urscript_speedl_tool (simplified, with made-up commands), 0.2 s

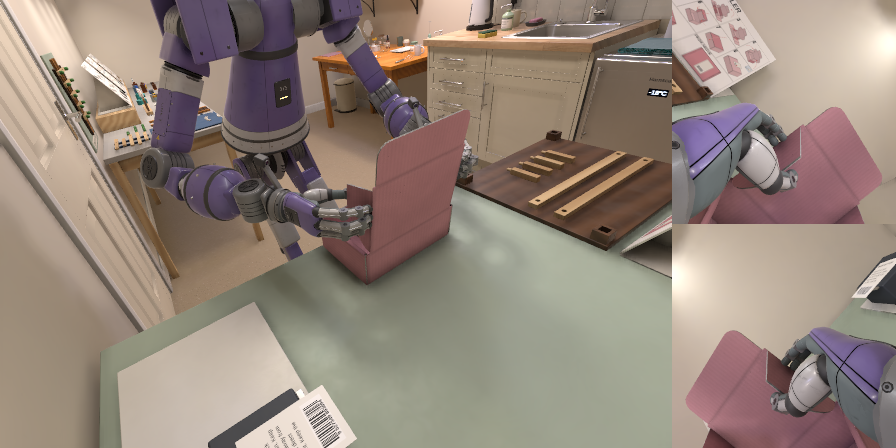R -2 300 510, 99 0 15, 15 0 -99, 46, tips 16 27 123, 21 88 125, 4 89 124, -12 84 122. L 162 299 623, -48 0 -88, -88 0 48, 48, tips 16 -26 123, 21 -88 125, 5 -89 123, -12 -84 122. Base. Camera 1261, -8 56 83, 99 14 0

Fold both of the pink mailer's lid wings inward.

right: speedl(in_tool([-0.001, -0.009, 0.017, 0.00, 0.00, 0.00]), a=5)
right: rq_move(175)
right: set_thumb([-0.002, 0.010, 0.000])
right: set_index([0.000, -0.009, 0.000])
right: set_middle([0.000, 0.000, 0.000])
right: set_ring([0.000, 0.000, 0.000])
left: speedl(in_tool([0.002, 0.008, 0.012, 0.00, 0.00, 0.00]), a=5)
left: rq_move(173)
left: set_thumb([0.000, -0.012, -0.004])
left: set_index([-0.003, 0.012, 0.000])
left: set_middle([-0.003, 0.006, -0.002])
left: set_ring([0.000, 0.000, 0.000])
set_base([0.000, 0.000, 0.00])
